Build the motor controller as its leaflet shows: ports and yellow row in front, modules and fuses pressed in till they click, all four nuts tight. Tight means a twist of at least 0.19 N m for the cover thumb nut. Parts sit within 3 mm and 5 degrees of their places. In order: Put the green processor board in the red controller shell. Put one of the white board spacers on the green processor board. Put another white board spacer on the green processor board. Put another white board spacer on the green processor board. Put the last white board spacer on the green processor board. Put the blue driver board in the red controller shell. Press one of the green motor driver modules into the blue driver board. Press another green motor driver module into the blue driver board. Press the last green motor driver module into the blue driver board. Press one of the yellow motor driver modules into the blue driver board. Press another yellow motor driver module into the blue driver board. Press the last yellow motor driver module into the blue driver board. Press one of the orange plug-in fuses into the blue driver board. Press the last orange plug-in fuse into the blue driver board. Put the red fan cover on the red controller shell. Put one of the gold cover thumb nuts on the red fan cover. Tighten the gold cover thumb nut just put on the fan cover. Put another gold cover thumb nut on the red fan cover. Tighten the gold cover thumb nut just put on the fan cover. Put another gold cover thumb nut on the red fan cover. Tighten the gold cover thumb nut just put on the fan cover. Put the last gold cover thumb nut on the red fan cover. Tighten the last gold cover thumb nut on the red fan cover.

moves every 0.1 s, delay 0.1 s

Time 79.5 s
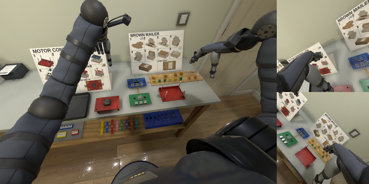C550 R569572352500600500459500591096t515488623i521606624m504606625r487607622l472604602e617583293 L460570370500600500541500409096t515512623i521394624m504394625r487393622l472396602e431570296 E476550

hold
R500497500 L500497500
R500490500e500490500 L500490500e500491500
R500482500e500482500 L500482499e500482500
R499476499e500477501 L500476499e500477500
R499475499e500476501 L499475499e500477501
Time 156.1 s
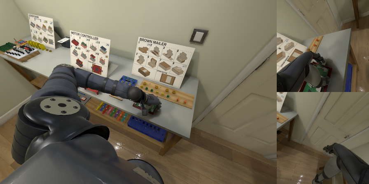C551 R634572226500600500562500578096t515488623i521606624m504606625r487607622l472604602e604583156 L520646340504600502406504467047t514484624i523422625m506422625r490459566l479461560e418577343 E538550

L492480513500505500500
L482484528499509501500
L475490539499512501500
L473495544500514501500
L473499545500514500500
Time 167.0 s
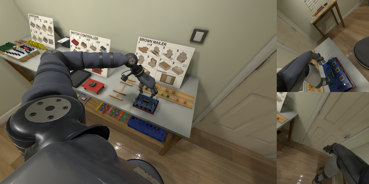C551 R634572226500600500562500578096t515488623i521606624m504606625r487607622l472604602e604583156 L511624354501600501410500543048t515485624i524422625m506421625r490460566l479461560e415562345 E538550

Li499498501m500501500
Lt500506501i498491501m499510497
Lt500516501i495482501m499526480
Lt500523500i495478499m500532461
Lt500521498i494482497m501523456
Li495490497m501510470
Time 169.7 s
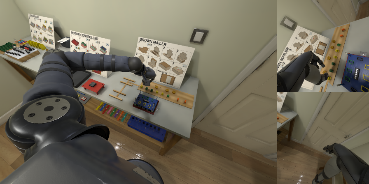C551 R634572226500600500562500578096t515488623i521606624m504606625r487607622l472604602e604583156 L513622376488597520414500448010t515472624i515437625m506456574r490460566l479461560e418562347 E538550

L503505516504477504500t501494498i501507498m500500499r500500499l500499499
L503508516503479504500t500498500i499500500m500499500r500500501l500499500
L502513515503481504500m500499500
L502517513503483503500i499495501m500500501r500500501l500500501e524509506
L501520509502487503500e520509504
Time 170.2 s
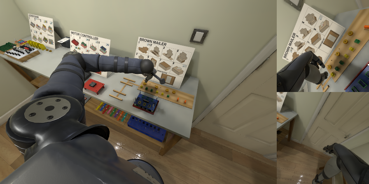C551 R634572226500600500562500578096t515488623i521606624m504606625r487607622l472604602e604583156 L514625385474595518442500419007t515469624i515438625m506456574r490460566l479460559e431568351 E538550

L501519507501491502500e515509502
L500519504501495501500e511507501
L500518503501497501500e508507500
L500517502500498501500
L500517501500498500500
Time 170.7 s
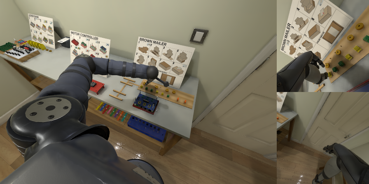C551 R634572226500600500562500578096t515488623i521606624m504606625r487607622l472604602e604583156 L514635388468593516455500410009t515470624i515437625m506456575r490460566l479461560e439572353 E538550

L500514500
L500509500
L500504499
hold
L500500500
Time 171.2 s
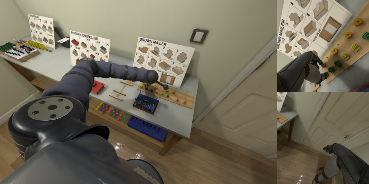C551 R634572226500600500562500578096t515488623i521606624m504606625r487607622l472604602e604583156 L514641388468593515457500410009t515470624i515437625m506456575r490460566l479461560e440575352 E538550

hold
L500502500
L500509499
L500515499500501500500
L500516499
L500513499
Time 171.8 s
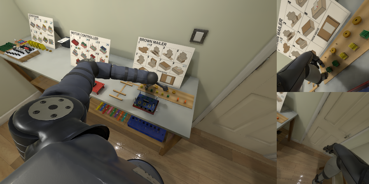C551 R634572226500600500562500578096t515488623i521606624m504606625r487607622l472604602e604583156 L514644388468593516457500410009t515470624i515437625m506456575r490460566l479461560e441576352 E538550

L500507499
hold
hold
Lt500498500i500501500
Lt500494500i501504500
hold
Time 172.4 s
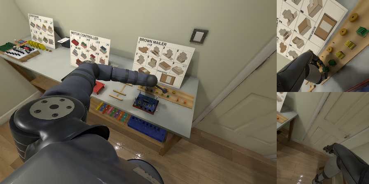C551 R634572226500600500562500578096t515488623i521606624m504606625r487607622l472604602e604583156 L514648388468593516456500410008t515470624i515437625m506456575r490460566l479461560e441578351 E538550

Lt500495500i501504500
Lt500499500i499500500
Lt500495498i500504498m500500499r500500499l500500499
Lt501491497i501509497m500500497r500500497l500500497
Lt501489496i502511496l501500497
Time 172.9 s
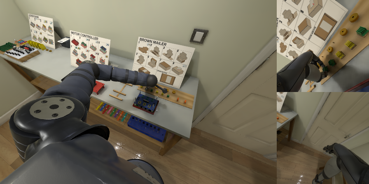C551 R634572226500600500562500578096t515488623i521606624m504606625r487607622l472604602e604583156 L514648388468593516456500410003t515466625i515439625m506456574r490460566l479461560e441578351 E538550

Lm500500497r500500497
Lm500500497r500500497l501499498
L500494500m500500497l500500498
L500484499m500500497r500500497l500500498
L498475493m500500497r500500497l500500498
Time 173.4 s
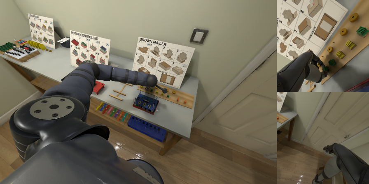C551 R634572226500600500562500578096t515488623i521606624m504606625r487607622l472604602e604583156 L514647388468593516456500410001t515465624i516441625m507456570r490460562l479460556e441578351 E538550

L495469484e490486502
L491474473m500500497r500499497l500499498e488487501
L488484463
L486494459m500500497r500499498l500499498
L487499460
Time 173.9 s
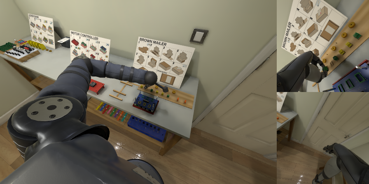C551 R634572226500600500562500578096t515488623i521606624m504606625r487607622l472604602e604583156 L511635377468593516456501410001t515465624i516441625m507456566r490459558l479459553e435572352 E538550

L490505470m500499498r500499499l500499498
L495510483
L498510494
L500505498m500500499r499499499
hold
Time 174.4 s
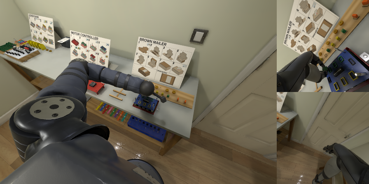C551 R634572226500600500562500578096t515488623i521606624m504606625r487607622l472604602e604583156 L506637364468593516456500410002t515465624i516441625m507455563r490458557l478458551e433575350 E538550

hold
hold
L500501500500498501500
L500503500501497502500
L500504500
L500504500
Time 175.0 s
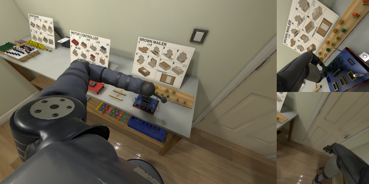C551 R634572226500600500562500578096t515488623i521606624m504606625r487607622l472604602e604583156 L506638364466593516458500409002t515465624i516441625m507455562r490457556l478458551e434576350 E538550

L499504500
L499505500
hold
hold
L500501500
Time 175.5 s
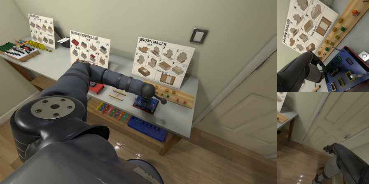C551 R634572226500600500562500578096t515488623i521606624m504606625r487607622l472604602e604583156 L506640364466593516459500409002t515465624i516441625m507455562r490457556l478458551e435577350 E538550

L500501500
hold
L500502500
L500503500
L500504500
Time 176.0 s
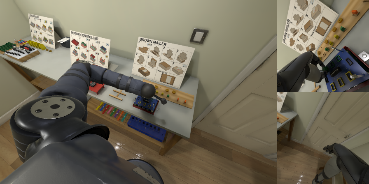C551 R634572226500600500562500578096t515488623i521606624m504606625r487607622l472604602e604583156 L506640364466593516459500409002t515465624i516441625m507455562r490457556l478458551e435577350 E538550

hold
L500500500
L499498500
L499498501
L500498500
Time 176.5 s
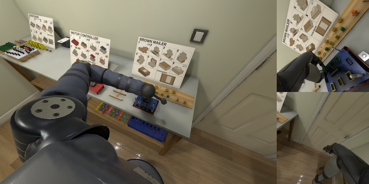C551 R634572226500600500562500578096t515488623i521606624m504606625r487607622l472604602e604583156 L506640364466593516459500409002t515465624i516441624m507455562r490457556l478458551e435577350 E538550

hold
hold
hold
L500501501t501492498i501507498
L500502500t500497499i500502499
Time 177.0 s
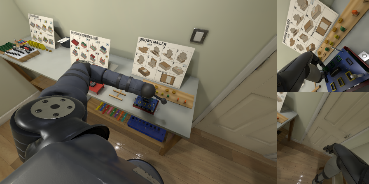C551 R634572226500600500562500578096t515488623i521606624m504606625r487607622l472604602e604583156 L506640364466593516459500409002t515465624i516441624m507455562r490457556l478458551e435577350 E538550

Lt500501500i500499500
Lt500502500i500498500
hold
L500498500
L500489500e500491503
L501477502499500499500e498488503
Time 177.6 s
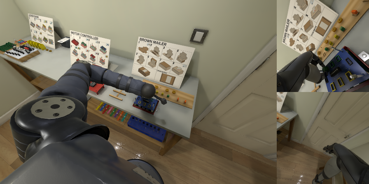C551 R634572226500600500562500578096t515488623i521606624m504606625r487607622l472604602e604583156 L506640364466593516459500409005t515467624i516439625m507455562r490457556l478458551e435577350 E538550

L507467510498500495500t500501500m500500501e494484503
L514464519496500491500t500502500m500500502r500502503l500501501
L520475528494501487500i499499500m500501507r500502506l501502505
L523491533492501484500t500502500m500501505r500501505l501503505
L523505533493501484500i499498501m499501507r500500503l501501506
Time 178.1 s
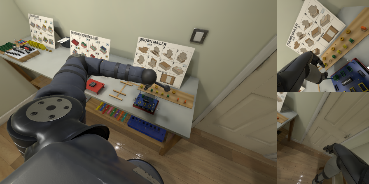C551 R634572226500600500562500578096t515488623i521606624m504606625r487607622l472604602e604583156 L512626371477597511458500409007t515469624i516438625m507455565r490459559l478459552e432570351 E538550

L521515529494501486500m499500505r500500502
L516525520495501489500m500500505r500500502l500500503
L510531512497501493500m500500502r500500502
L504529506m500500502r500500502
L501524502500500498500r500500502l501500501
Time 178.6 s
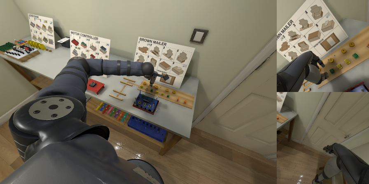C551 R634572226500600500562500578096t515488623i521606624m504606625r487607622l472604602e604583156 L522634384498600500456499410009t515470624i515436626m506457573r490459563l478461558e433573350 E538550

L500514500e502502500
L500505499e501498501
L500500500r500501501e500499500
hold
hold
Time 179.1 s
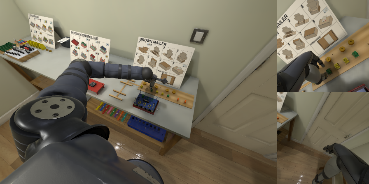C551 R634572226500600500562500578096t515488623i521606624m504606625r487607622l472604602e604583156 L523641384500600500456500410008t515470624i515436626m506457574r490459565l479461559e433575350 E538550

L500507500
L500514499500499500500
L500517499
L500515499
L500509499
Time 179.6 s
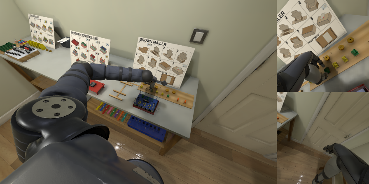C551 R634572226500600500562500578096t515488623i521606624m504606625r487607622l472604602e604583156 L523646384500600500457500410008t515470624i515436626m506457574r490460566l479461559e434578349 E538550

hold
hold
hold
Lt500496500i501506500
hold
Li501506500
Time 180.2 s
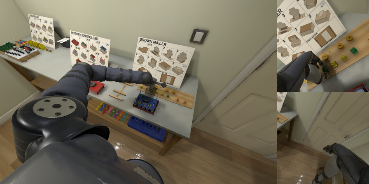C551 R634572226500600500562500578096t515488623i521606624m504606625r487607622l472604602e604583156 L523648384500600500457500410006t515468624i515438626m506457574r490460566l479461559e434579349 E538550

Lt500496500i500502499
Lt500498499i500505498
Lt500494498i501509497m500500498r500499498l500500498
Lt501490496i502513496m500500497r500500497
Ll501500497
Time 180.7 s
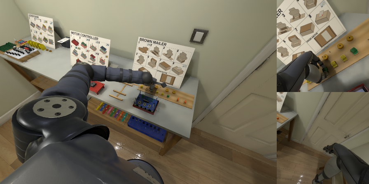C551 R634572226500600500562500578096t515488623i521606624m504606625r487607622l472604602e604583156 L523648384500600500457500410003t515467624i516442625m506456573r490460565l479461559e434579349 E538550

Lt501489497m500500497r500500497
L500495499m500500497r500500497l501499497
L499486499m500500497
L497477494t501490497m500500497r500500497l500500498
L494470486500500501500m500500497l500500498
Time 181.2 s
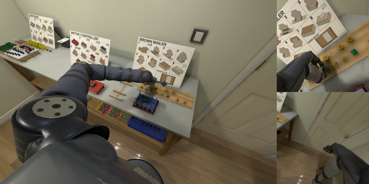C551 R634572226500600500562500578096t515488623i521606624m504606625r487607622l472604602e604583156 L523644383500600500457500410002t515467624i516442625m506456569r490460561l479460555e434578349 E538550

L490473476500499501500
L486483466500499501500t501489497m500500497r500499498l500499498
L484493461500499501500e485495496
L484498461500498501500e488495497
L488503470499499501500m500499498r500499498l500499499e492499497
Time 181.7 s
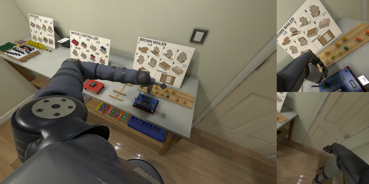C551 R634572226500600500562500578096t515488623i521606624m504606625r487607622l472604602e604583156 L516635368499600501459500409002t515467624i516442625m506456565r490459558l479459552e427573348 E538550

L493509482
L497510492
L499506497m500500499r499498499
hold
hold
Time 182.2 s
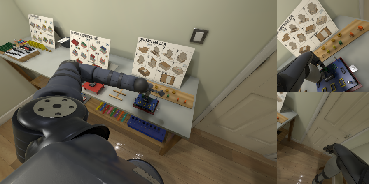C551 R634572226500600500562500578096t515488623i521606624m504606625r487607622l472604602e604583156 L514638360498600500459499409003t515467624i516442625m506455563r490457556l478458551e424574347 E538550

L500500500500500501500
L501501500501501501500
L501503500
L501504500
L500504500
L500505500
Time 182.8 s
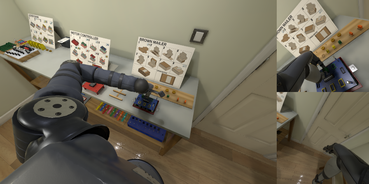C551 R634572226500600500562500578096t515488623i521606624m504606625r487607622l472604602e604583156 L514639361497600501458500409003t515466624i516442625m506455563r489457556l478458551e425575347 E538550

hold
hold
hold
hold
L499500499
L500496499
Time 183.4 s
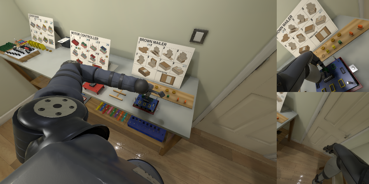C551 R634572226500600500562500578096t515488623i521606624m504606625r487607622l472604602e604583156 L514639361498600501458500409003t515466624i516443625m506455563r489457556l478458551e425575347 E538550

L500496500
hold
hold
hold
L499500501498499499500
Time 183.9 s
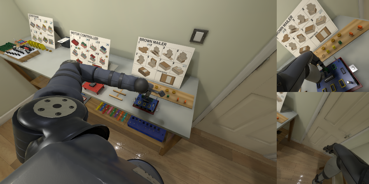C551 R634572226500600500562500578096t515488623i521606624m504606625r487607622l472604602e604583156 L514638361497600501458500409003t515466624i516442625m506455563r489457556l478458551e425575347 E538550

L499501501497498498500
L499502501
L499503500
L500504500
L500505500
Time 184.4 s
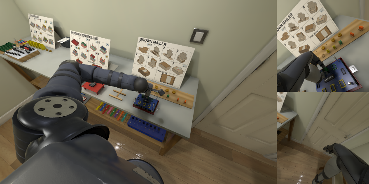C551 R634572226500600500562500578096t515488623i521606624m504606625r487607622l472604602e604583156 L514639361499600498460498408003t515466624i516442625m506455563r489457556l478458551e424575347 E538550

L500504500
hold
Lt502489497i501510497
hold
hold
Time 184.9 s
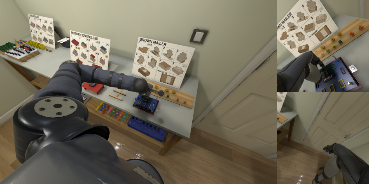C551 R634572226500600500562500578096t515488623i521606624m504606625r487607622l472604602e604583156 L514640361499600498460498408003t515466624i516442625m506455563r489457556l478458551e424575347 E538550

L500502500
L500504500
hold
hold
L500500500
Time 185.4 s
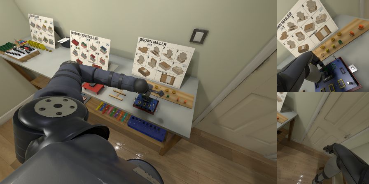C551 R634572226500600500562500578096t515488623i521606624m504606625r487607622l472604602e604583156 L514640361499600498460498408002t515466624i516442626m506455563r489457556l478458551e425575347 E538550

L500498500
L500498500
hold
hold
hold
hold
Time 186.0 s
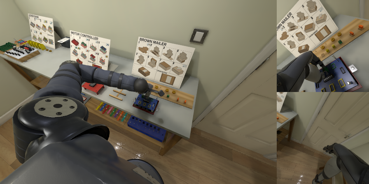C551 R634572226500600500562500578096t515488623i521606624m504606625r487607622l472604602e604583156 L514640361499600498460498408003t515466624i516442626m506455563r489457556l478458551e424575347 E538550

L500499500
hold
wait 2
L500501500t501494498i501505498
L500502500t499500500i500501500
Lt500502500i500499500
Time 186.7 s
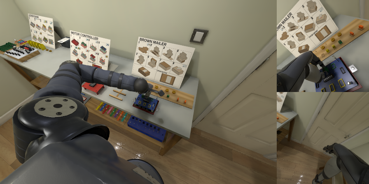C551 R634572226500600500562500578096t515488623i521606624m504606625r487607622l472604602e604583156 L514640361499600498460498408003t515467624i516442626m506455563r489457556l478458551e424575347 E538550

Lt500503500i500497500
Lt500504500i499496500
L500498500
L501489500t500502500
L503478500i500498500m500500501r500501501l500500501
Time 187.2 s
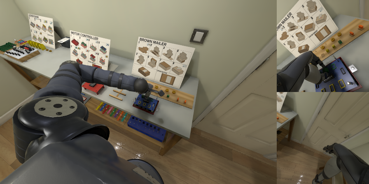C551 R634572226500600500562500578096t515488623i521606624m504606625r487607622l472604602e604583156 L514639361499600498460498408009t515471624i515438626m506455563r489457556l478458551e424575347 E538550

L513468503t500499500m500502504r500502504
L525465507500501500500m500503505r500501503l501502505e521492511
L539476510m500500505r500501506l500501503e536497514
L548489512501501500500i500500499m500500504l501503504
L552498513r500500502l501502503
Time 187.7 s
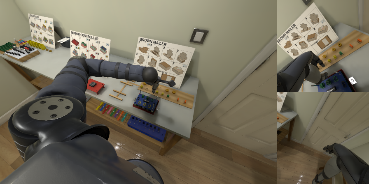C551 R634572226500600500562500578096t515488623i521606624m504606625r487607622l472604602e604583156 L526625364499600498459498409009t515470624i515436626m507457568r490459561l478460555e433572351 E538550

L551501513501501499500m500500502r500500502l501501503
L544509511501502499500m500500502r500500502
L536518508m500500502
L523526506m500500502r500500502l500500501
L512529504m500500502l500500501e512511496
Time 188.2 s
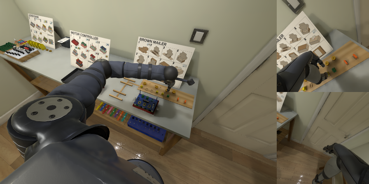C551 R634572226500600500562500578096t515488623i521606624m504606625r487607622l472604602e604583156 L550630370499600499457499410009t515470624i515436625m507457571r490459564l479461558e456577353 E538550

L504527502m500500502e505509496
L500522500r500501501e501508497
L499513500m499499501
hold
hold
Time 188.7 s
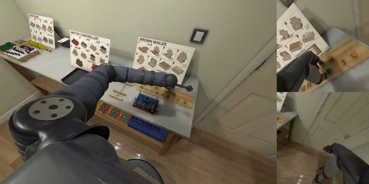C551 R634572226500600500562500578096t515488623i521606624m504606625r487607622l472604602e604583156 L552641370500600499457499410009t515470624i515436625m506457574r490460566l478461559e460582351 E538550

hold
L499507500i500501500
L499515500
L499518500
L500514500
L500508499
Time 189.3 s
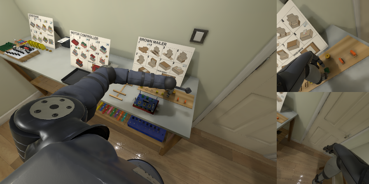C551 R634572226500600500562500578096t515488623i521606624m504606625r487607622l472604602e604583156 L551646370500600499457499410009t515470624i516436625m506456574r490460566l478461559e460584350 E538550

hold
L500500500
hold
Lt500496500i500503500
Li500504500
Lt500496500
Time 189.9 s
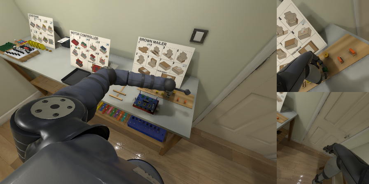C551 R634572226500600500562500578096t515488623i521606624m504606625r487607622l472604602e604583156 L551648370500600500457500410007t515469624i516437625m506456574r490460566l478461559e460585350 E538550

Lt500496500i500504500
Lt500498500i500501500
Lt500497499i500504499r500500499
Lt501493497i501508497m500500498r500500497l501499498
Lt501489496i502511496m500500497
Lr500500497l501499497
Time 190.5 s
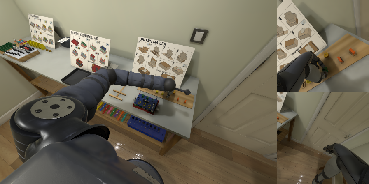C551 R634572226500600500562500578096t515488623i521606624m504606625r487607622l472604602e604583156 L551648370500600500457500410002t515466624i516441625m506456573r490460564l479461558e460585350 E538550

L500498500m500500497r500500497
L499489500m500500497l501500498
L498476499m500500497r500500497l500500498
L494463498m500500497l500500498e493483507
L488456495e488479508
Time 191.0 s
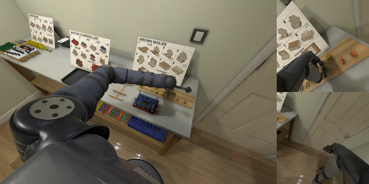C551 R634572226500600500562500578096t515488623i521606624m504606625r487607622l472604602e604583156 L551641370500600500457500410002t515465624i516441625m506456569r490460561l479460555e459583351 E538550

L478456491500499501500m500500497r500499497l500499498e480480507
L468463485e472483504
L459476481500499501500m500500497l500499498e464487501
L454489480500499501500e460491497
L457504482499499502500m500499497r500499499l500499499
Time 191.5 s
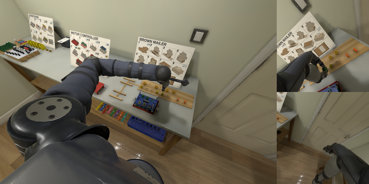C551 R634572226500600500562500578096t515488623i521606624m504606625r487607622l472604602e604583156 L535623363499600500458500409002t515465624i516441625m506456565r490459557l478459552e447574353 E538550

L465516485
L477525489
L487528494r500499499
L494526497
L498521499
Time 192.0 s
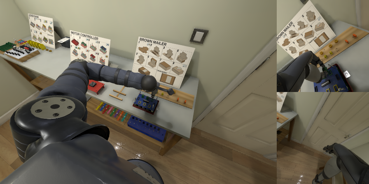C551 R634572226500600500562500578096t515488623i521606624m504606625r487607622l472604602e604583156 L522633357498600500459499409002t515465624i516441625m506455562r490458556l478458551e433575350 E538550

L500512499
hold
L499500500
hold
L500500500500499500500
